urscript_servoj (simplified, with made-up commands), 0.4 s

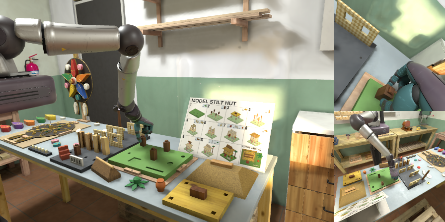R joints 34 92 43 84 35 -33 -80, 621 -3 47, -1 0 -100, 100 -5 -1, 15, tips 15 25 124, 16 65 125, 6 45 63, -10 43 56, -22 41 51. Torso joints 962. Base. Camera -244 -718 455, 82 53 -23, 54 -84 -4
servoj([0.5914, 1.6049, 0.7562, 1.4635, 0.6052, -0.5802, -1.3949])
rq_move(216)
set_thumb([0.015, 0.025, 0.124])
set_index([0.016, 0.065, 0.125])
set_middle([0.006, 0.045, 0.063])
set_ring([-0.010, 0.043, 0.056])
set_little([-0.022, 0.041, 0.051])
set_torso([0.962])
set_base([0.000, 0.000, 0.0000])

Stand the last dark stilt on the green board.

servoj([0.5930, 1.5619, 0.7580, 1.4956, 0.6375, -0.5831, -1.4004])
rq_move(192)
set_thumb([0.015, 0.020, 0.125])
set_index([0.015, 0.074, 0.126])
set_middle([0.006, 0.044, 0.073])
set_ring([-0.010, 0.042, 0.063])
set_little([-0.022, 0.040, 0.056])
set_base([0.000, 0.000, -0.0001])
